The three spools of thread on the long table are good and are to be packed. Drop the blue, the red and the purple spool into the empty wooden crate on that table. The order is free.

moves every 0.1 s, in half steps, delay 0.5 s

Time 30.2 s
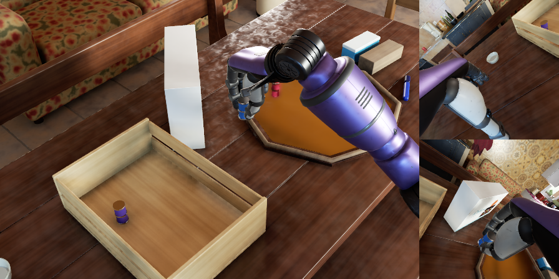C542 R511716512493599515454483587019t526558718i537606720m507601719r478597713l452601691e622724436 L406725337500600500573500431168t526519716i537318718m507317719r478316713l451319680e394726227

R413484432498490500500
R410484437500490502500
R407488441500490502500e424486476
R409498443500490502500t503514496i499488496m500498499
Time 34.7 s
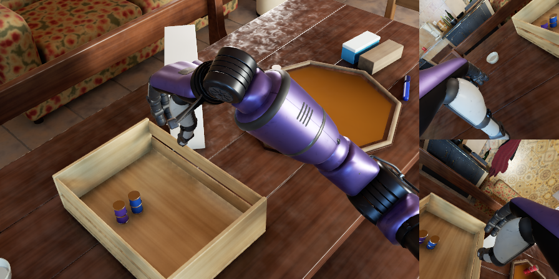C542 R469702481488597519442478578056t527541718i536623720m507624719r478624713l452627691e591715430 L406725337500600500573500431168t526519716i537318718m507317719r478316713l451319680e394726227

R579520572506510501500e556518505
R575520573506510501500e555516503
R575516575505510503500
R572516579507510504500
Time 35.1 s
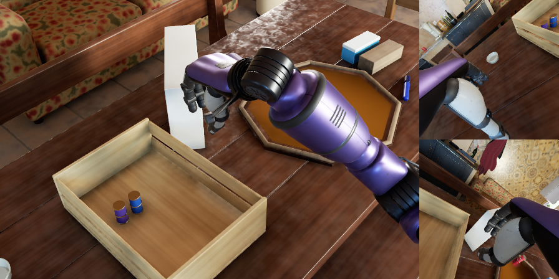C542 R488704494486596526449471581056t527541718i536623720m507624719r478624713l452627691e608722434 L406726337500600500573500431168t526519716i537318718m507317719r478316713l451319680e394726227

R567520582507510504500
R560520584507510504500
R559516588507510504500e523512497
R555516589509510504500e519508498
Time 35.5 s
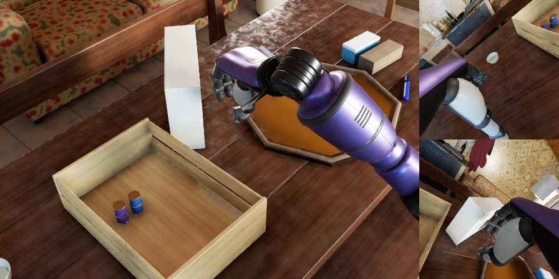C542 R505709510486594531455466583056t527541718i536623720m507624719r478624713l452627691e624726435 L406725338500600500573500431168t526519716i537318718m507317719r478316713l451319680e394726227

R552516593509510504500
R546518593509510504500
R543518595509510504500
R543516595511508505500
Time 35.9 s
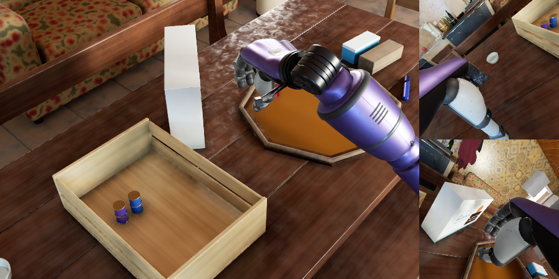C542 R519713528485592535461462584056t527541718i536623720m507624719r478624713l452627691e635730435 L406726337500600500573500431168t526519716i537318718m507317719r478316713l451319680e394726227

R543516595511506505500
R541520594509506504500e482500500
R541524594509506504500
R540528590
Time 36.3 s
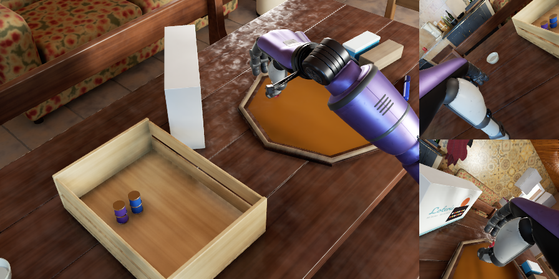C542 R530717548486591539467459585056t527541718i536623720m507624719r478624713l452628691e640729435 L406725337500600500573500431168t526519716i537318718m507317719r478316713l451319680e394726227

R536532581
R527534558
R520532538
R509518514
